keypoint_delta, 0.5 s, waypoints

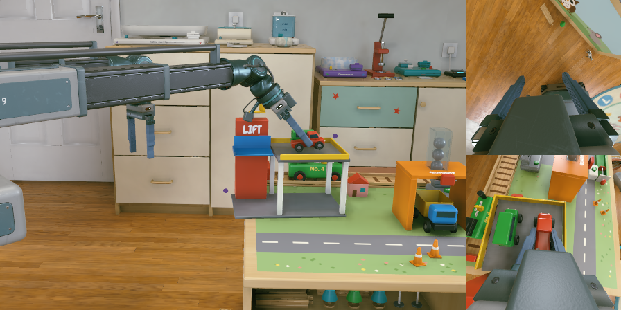R 199 310 1297, 64 77 3, 6 -1 -100, 29. L -258 366 1380, 0 100 0, 69 0 -73, 80. Camera 1012, 0 26 97, 100 -1 0

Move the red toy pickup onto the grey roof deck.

R508506500484512493484512505 L500500500500500500500500500
